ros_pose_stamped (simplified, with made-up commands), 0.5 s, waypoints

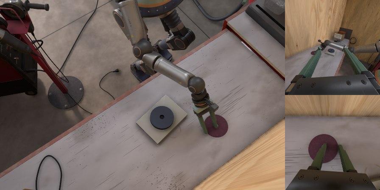R 693 -358 15, 61 -15 -78, -26 -96 -2, 41. L 426 42 303, 21 -97 -7, -94 -22 28, 80. Camera 748 -747 1095, -32 25 -91, 70 71 -6
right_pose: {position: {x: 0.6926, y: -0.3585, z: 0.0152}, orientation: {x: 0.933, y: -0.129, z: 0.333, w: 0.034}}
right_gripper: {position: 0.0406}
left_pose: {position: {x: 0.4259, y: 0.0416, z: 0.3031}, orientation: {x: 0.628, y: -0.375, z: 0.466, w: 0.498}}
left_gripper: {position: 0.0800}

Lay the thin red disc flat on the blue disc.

right_pose: {position: {x: 0.6884, y: -0.3627, z: 0.0432}, orientation: {x: 0.934, y: -0.127, z: 0.333, w: 0.037}}
right_gripper: {position: 0.0352}
left_pose: {position: {x: 0.4262, y: 0.0416, z: 0.3029}, orientation: {x: 0.628, y: -0.375, z: 0.466, w: 0.498}}
